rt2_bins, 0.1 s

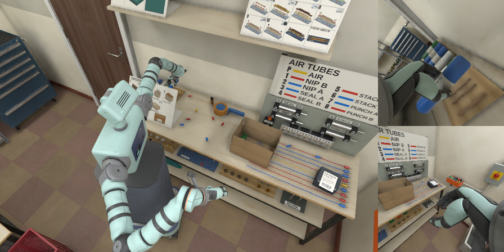R 484 -228 436, 1 57 -82, 100 0 1, 32, tips 13 17 105, 18 62 106, 4 62 105. L 73 779 110, 7 -3 -100, 92 -39 8, 27, tips 13 -21 104, 17 -60 105, 4 -60 105. Base. Camera 465 -627 1323, -12 63 -77, 99 15 -4

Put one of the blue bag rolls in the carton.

0 131 127 127 128 129 128 154 128 128 128 128 128 128 128 128 128 130 127 128 128 129 128 218 128 129 129 128 127 129 128 128 128 146 121 128
